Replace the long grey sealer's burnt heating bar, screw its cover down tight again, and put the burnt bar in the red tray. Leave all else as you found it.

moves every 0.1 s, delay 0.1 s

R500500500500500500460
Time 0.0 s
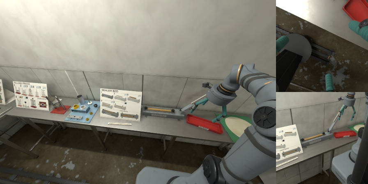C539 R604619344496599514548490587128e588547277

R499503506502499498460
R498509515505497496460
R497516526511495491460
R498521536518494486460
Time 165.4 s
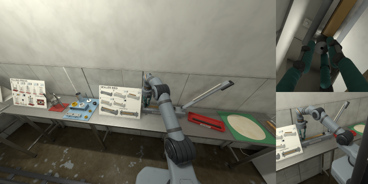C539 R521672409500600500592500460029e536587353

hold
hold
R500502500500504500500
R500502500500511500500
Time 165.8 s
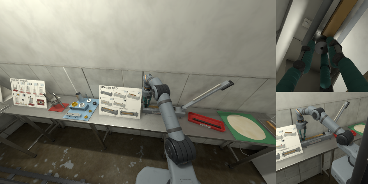C539 R521672409500600500591500459029e536587353

R501502500500530502500
R501502500501548503500
R501502500501558506500
R501502500500559508500
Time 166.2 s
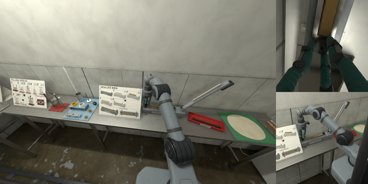C539 R521673409498600501568502426029e537586353

R501502500499559509500
R501502500497559509500
R501502500495559509500
R501502500493559508500
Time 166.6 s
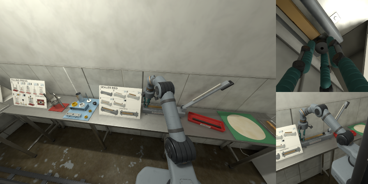C539 R522673409489599507475504403029e541579350

R500502500492558506500
R500502500492558504500
R500502501492559504500
R500502501492559505500
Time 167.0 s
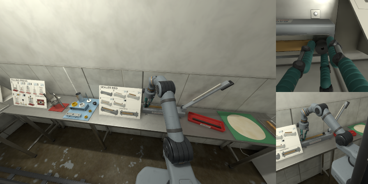C539 R522673409487599507415493447029e540579350

R500502501492558505500
R500502501492558505500
R500502500492559505500
R500501500492555505500
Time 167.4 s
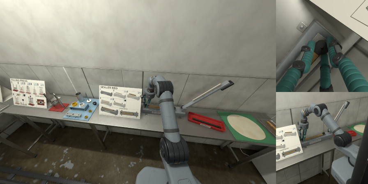C539 R522673409487599507410485542029e537579349

R500501500495535503500
hold
hold
hold
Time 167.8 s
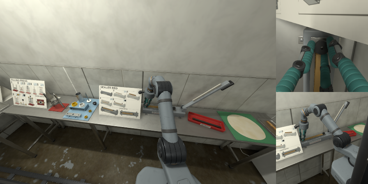C539 R522673409487599507436486576029e536579349

R500501500500491500510
R500501500502480499506
R500501500505463498500
R499501501507448497500
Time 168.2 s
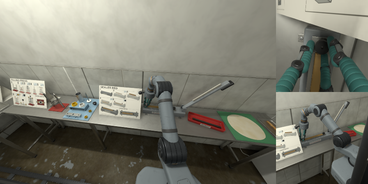C539 R522673409487599507422486561035e537579350

R499500501507441496500
R500499501508441496500
R500499500508441496500
R500499500508441496500
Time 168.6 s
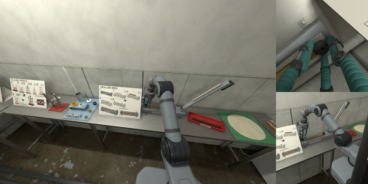C539 R522673409487599507403489479035e539579350

R501500501508441496500
R501501501507441496500
R501501501506440495500
R499500501505440494500
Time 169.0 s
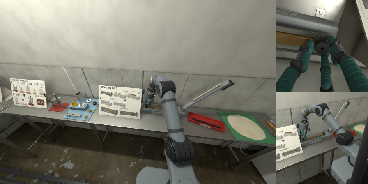C539 R522673409487599507455500411035e541580350

R499500500503441492500
R499500500502441491500
R499500501500440492500
R500500501499444493500
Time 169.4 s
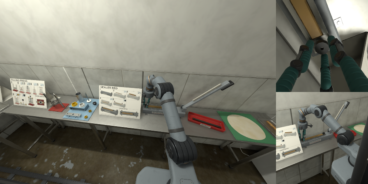C539 R522673409495600503541505409035e538585352

R499500500499465496500
hold
hold
hold
